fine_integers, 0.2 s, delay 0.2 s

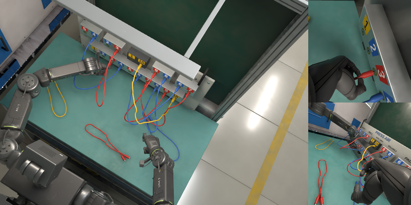R 407 -250 260, -2 25 -97, 78 60 14, 13, tips 14 21 90, 14 58 91, 6 37 62, -9 34 55, -18 33 50. L 713 127 125, 58 -62 -52, 0 -65 76, 0, tips 15 -31 90, 16 -44 91, 6 -38 52, -9 -36 46, -18 -35 43. Base. Camera 16 -312 1710, 38 8 -92, 49 -86 13
40743,-25016,26049,-13030,-27001,-3325,1345,1371,2139,9020,1413,5795,9132,564,3692,6199,-872,3414,5519,-1782,3279,4977,71328,12696,12541,21844,3231,7025,0,1465,-3086,8953,1595,-4384,9095,583,-3848,5197,-874,-3621,4641,-1835,-3540,4252,0,0,0

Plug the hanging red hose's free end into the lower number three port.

40852,-25038,25985,-13028,-26990,-3317,1364,1445,2064,9043,1415,5807,9125,566,3626,6169,-875,3414,5532,-1750,3283,4979,72803,12401,12502,21835,3233,7031,0,1788,-5230,7650,2095,-2384,7495,582,-3746,5300,-884,-3633,4612,-1869,-3536,4288,-10,1,3
